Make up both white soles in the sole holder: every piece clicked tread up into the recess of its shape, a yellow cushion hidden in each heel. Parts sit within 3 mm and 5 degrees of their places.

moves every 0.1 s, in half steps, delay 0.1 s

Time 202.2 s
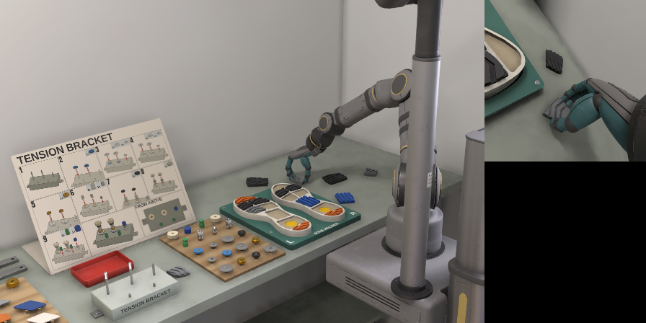C522 R536710732500600500419500558035t513515604i518564606m503562605e603624667

hold
R500478500t501511498
R498456495500506500500e499478479
R488432474499524497500e472444445
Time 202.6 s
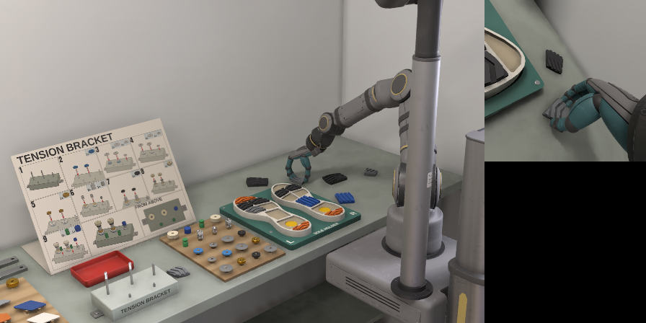C522 R536709732500600500419500558034t512515605i517563605m503561605e603624667

R478424451499548497500
R469432428499568497500
R463442418500580500500e400424369
R462454411502586501500
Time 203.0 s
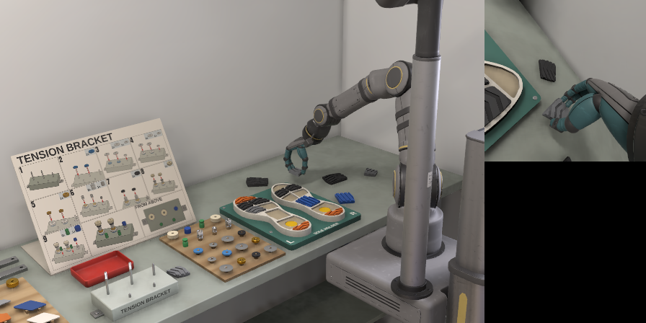C522 R534699726501600499431501573034t512515604i517563605m503561605e595614656

R459462408502592501500
R459470403502596501500
R457476402504602502500
R456484401504604500500
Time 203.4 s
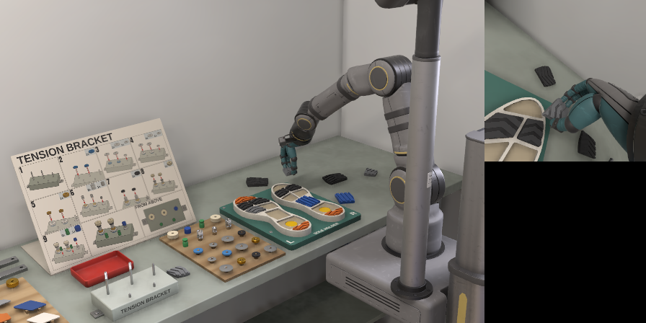C522 R528693712500600498471502596034t513515604i517563605m503561605e583606638

R455490399503604499500
R454498396502604496500
R455506394501604498500
R456516397499602497500
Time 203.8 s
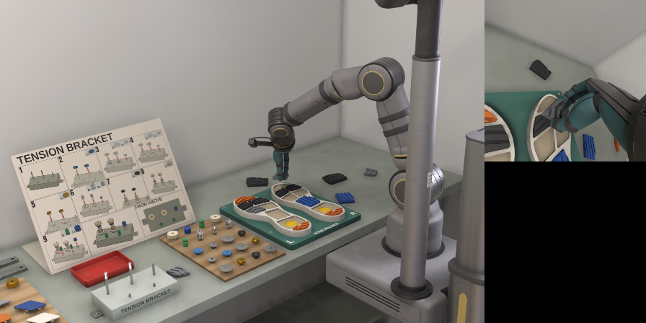C522 R521691697499600500526501597034t513515604i517563605m503561605e576607633

R458524401499596497500
R465534415499582497500
R473544433499564497500
R482542455499542497500
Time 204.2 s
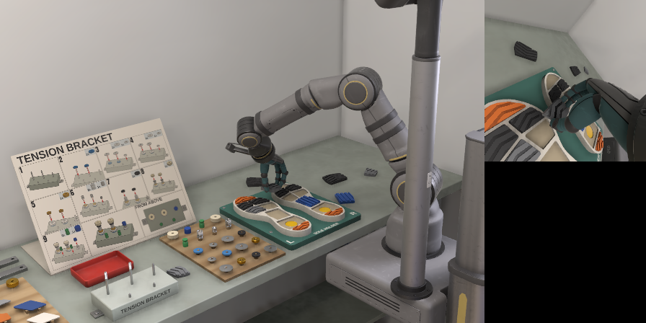C522 R514694681499600500571500571034t513515604i517563605m503561605e564613634

R491530478498524499500t500512498i500492499
R497514492
R501504498
hold
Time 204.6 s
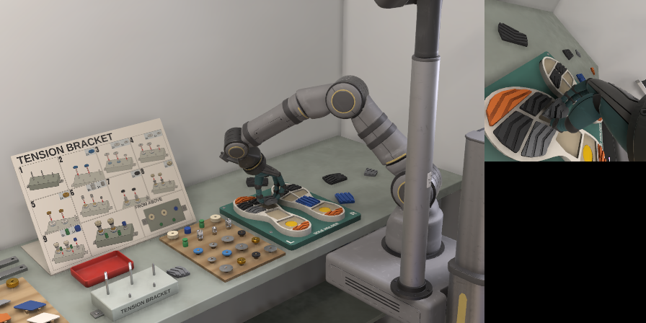C522 R512699676500600500583500556034t512515604i518563605m503561605e558617635

hold
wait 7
R505500503492498507500
R509502505484494514500
R509506505484494514500
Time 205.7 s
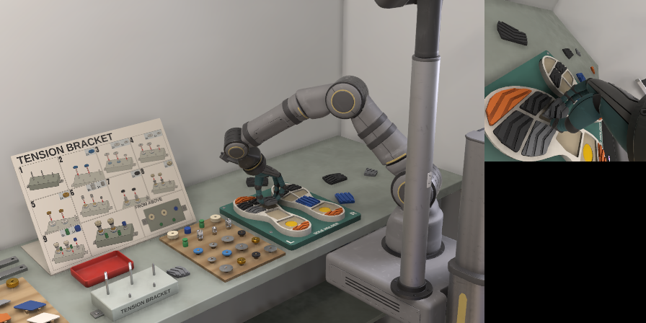C522 R512699675500600499583501556035t512515604i518563605m503561605e558617635

R506510505
R503512504
R499510502
R500506500499500502500
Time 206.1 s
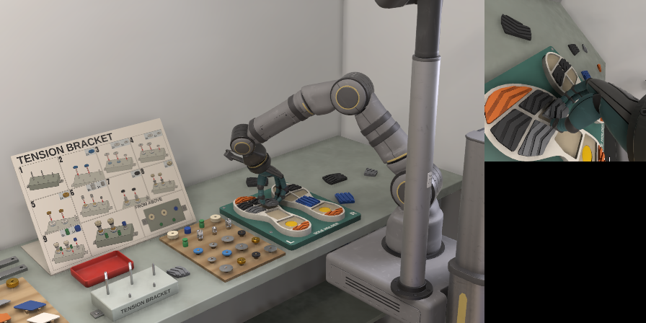C522 R513701676494600492581509558035t512515604i518563605m503561605e561616636

hold
R502500501
hold
hold
hold
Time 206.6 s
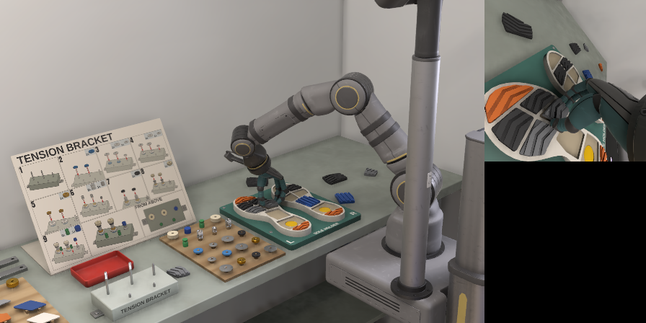C522 R513702676493599492581510558035t512515604i518563605m503561605e561616636

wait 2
Rt500506499i500496499m500498499
Rt501500500i500499500m500499500
Rt500499500i500501500m500501500
Rt500499500i500502500m500502500
Rt500499500i500503500m500503500
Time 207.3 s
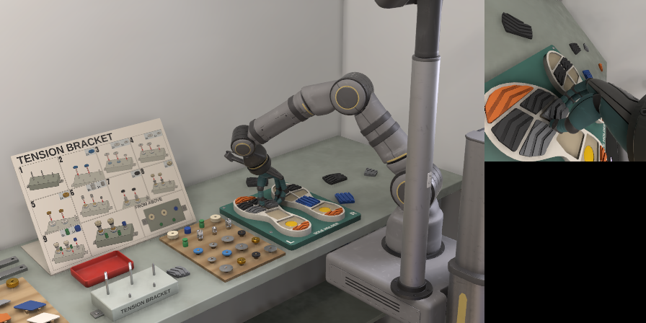C522 R513702676493599492581510558037t512513605i518564605m503561605e561616636

Rt500498500i500503500m500503500
Rt500496500i500503500m500504500
Rt500497500
Rt500499500m500504500
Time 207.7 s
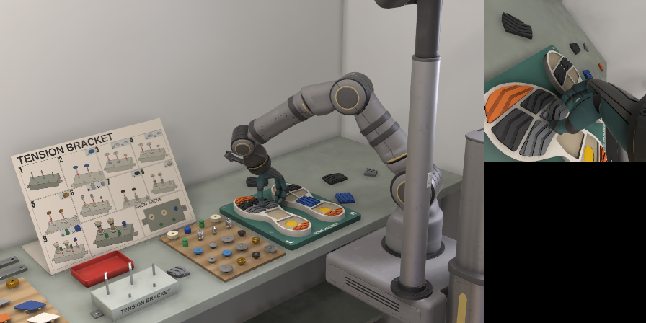C522 R513702676493599492581510558043t512511605i518567605m503565605e561616636

Rm500502500
R502492501499500502500
R502478501500500504500
R496470498499500506500
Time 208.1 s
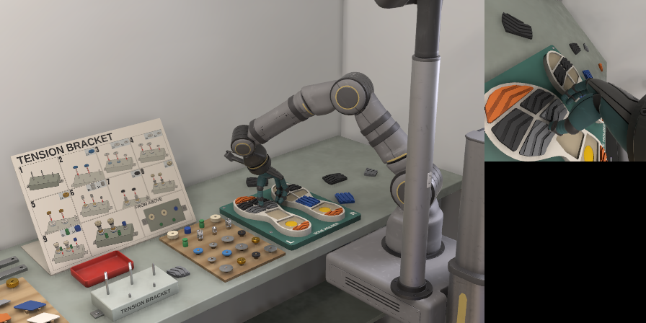C522 R513701676493599492581511558046t512509605i518568605m503568605e561616636

R486472493499502506500
R471482486499502506500
R460492478
R460506478
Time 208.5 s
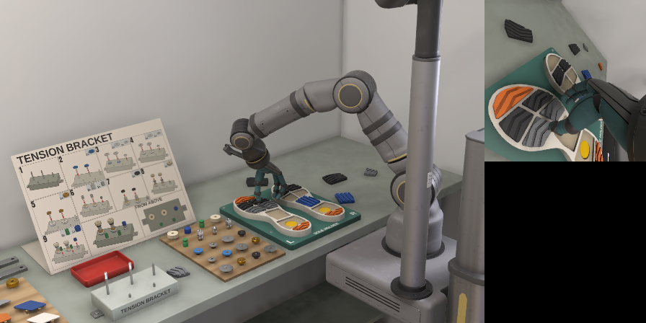C522 R510697674489599492581513557046t512510605i518568605m503568605e562614635

R472520484
R487528494
R496530498
R501526503
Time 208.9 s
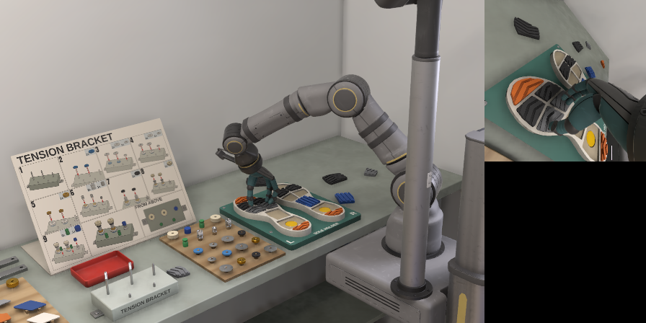C522 R506700672489599492581514557046t512509605i518568605m503568605e559617635

R500526500
hold
Ri500502501m501503501
R497512501i500503501
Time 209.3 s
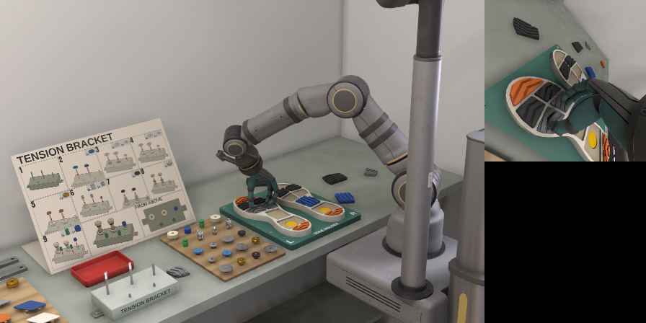C522 R506700672489599494581512557044t512509605i518566605m503566604e558617635

R497500501
R497492501i500504501m501504501
hold
Rm500502501
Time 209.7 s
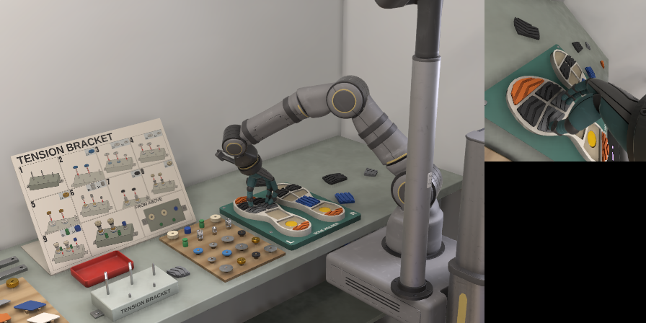C522 R505700672489599493581513557047t512509605i518569606m504569605e558617635

Ri499500500m499499500
Ri500499500
R502498501i500498500
R501496498500498500500t501497500i500502500m500503500
R493486487500490500500t501494500i500505500m500506500
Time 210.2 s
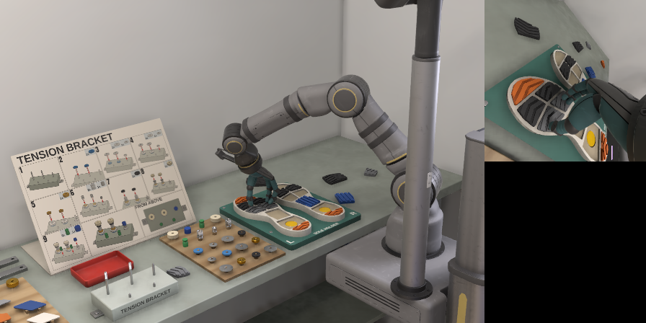C522 R506699672489599492581514557047t512509605i518569606m503569605e559617635

R483476471501478498500
R463470445502458496500
R447472419504440497500t500499500
R429476392504422496500
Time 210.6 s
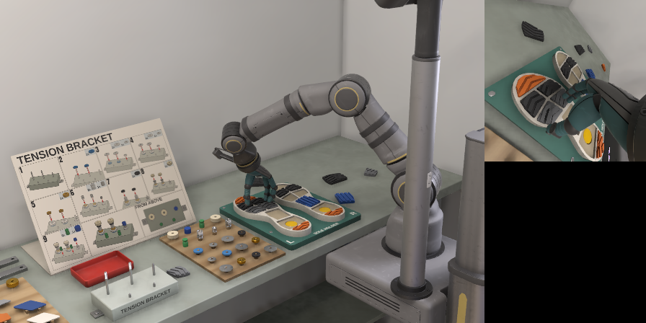C522 R503697668490599491575513564057t513504605i518574606m503575606e559616633

R419480376506410496500
R415486367506404496500
R412490364507402499500
R412496364507402499500
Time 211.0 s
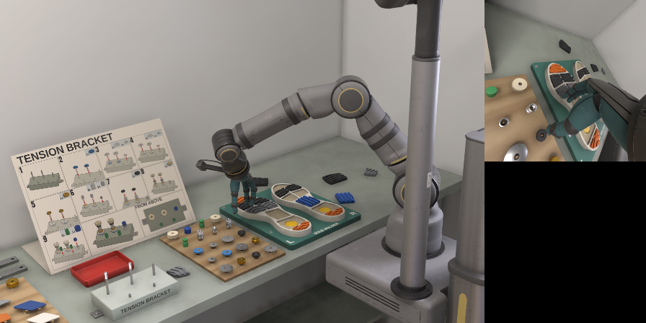C522 R492693651497600491541509591058t513504605i518574606m503575605e558615627

R413500362508402502500
R413504362508400502500
R414508365507402504500
R417514371507406504500e473522478
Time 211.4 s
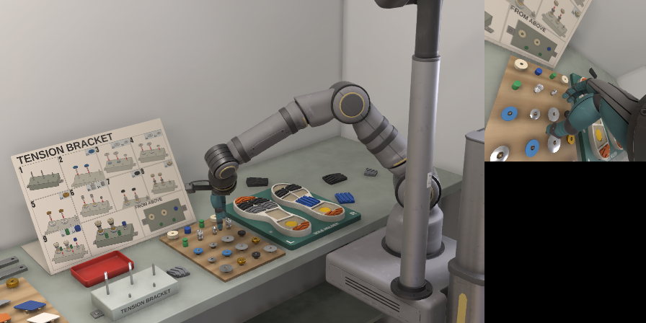C522 R478693629501600495489505599058t513504605i518574606m503575605e556617620

R425520382504414504500
R440526405504430504500
R456530431503450504500
R475524461501470503500
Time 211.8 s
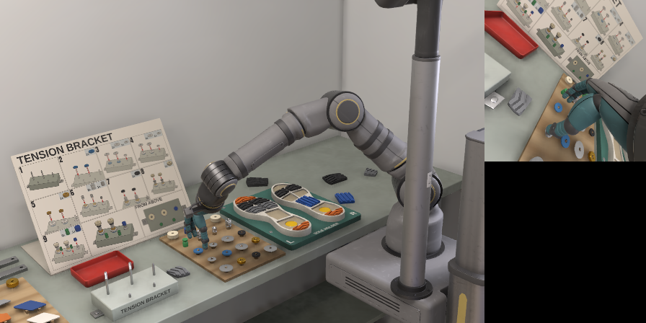C522 R466696610501600499445501583058t513504605i518574606m503575605e551620617

hold
R496504496
hold
hold
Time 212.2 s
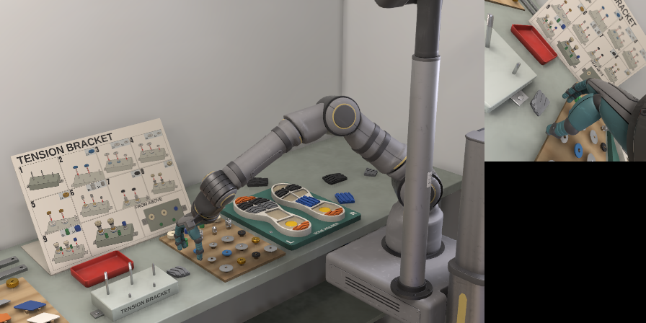C522 R463699605501600500434500575058t513504605i518574606m503575605e549622616

hold
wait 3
R487514500
R470528496500502500500
R462544492
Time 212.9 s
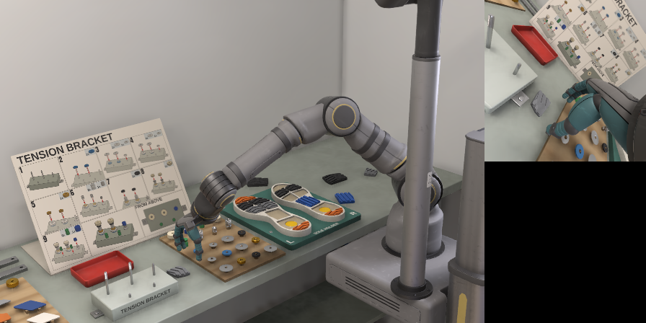C522 R462700605500600500434500575058t513504605i518574606m503575605e549622616

R463548488
R476548490
R487542494
R496530498
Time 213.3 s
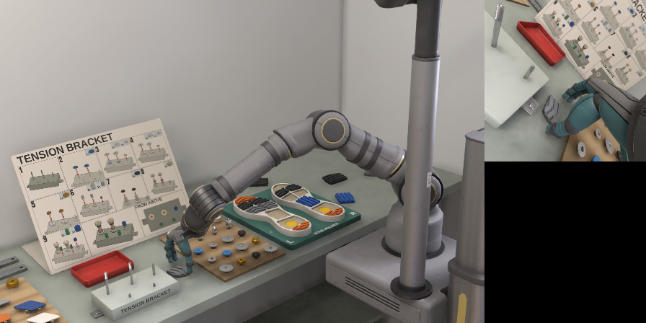C522 R457707603501600500435501576058t513504605i518574606m503575605e543630614

hold
hold
hold
R501498503t500503500i500499500m500497500
R501496503500500500500t500508500i500494500m500492500
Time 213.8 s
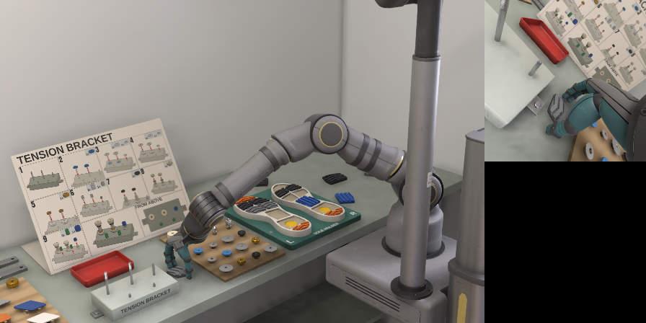C522 R456710603500600500435500576058t513504605i518574606m503575605e542632613

Rt500512500i500490500m500488500
R502496501t500511500i500490500m500488500
Rt500511500i500489500m500488500
Rt500499500i500497500m500499500
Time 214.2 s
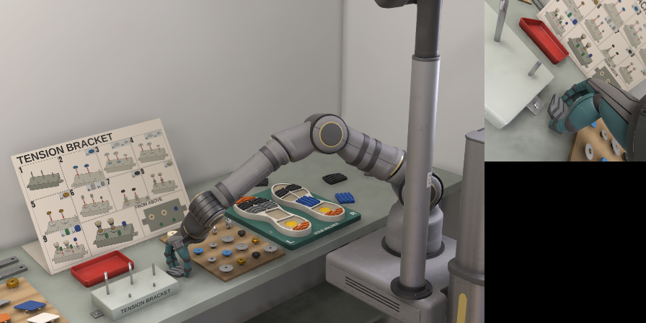C522 R456710603500600500435500576039t513514605i518566606m503565605e542631613

Rt500503499i500498499m500500499
Rt500508499i500496499m500500499
R503486504t500512498i500494499m500498499
R504466506500498500500i500494499m500497499
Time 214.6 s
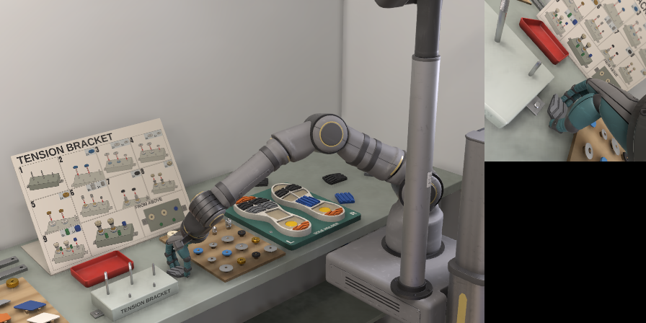C522 R456709603500600500435500576037t513514605i518564606m503563605e542631613

R518448522500490500500t501512498i500492499m500495499
R541438552500478500500i500491498
R569440584500464500500
R592450611500452500500
